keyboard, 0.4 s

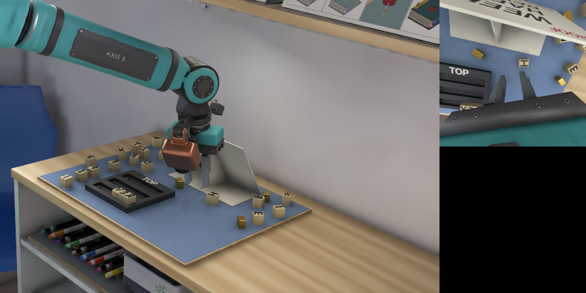R -4 641 1441, 9 99 6, 94 -6 -33, 29. Camera 1490, 3 36 93, 100 -7 0

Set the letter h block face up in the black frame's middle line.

> d19 f9 w1 i3 e7 j1
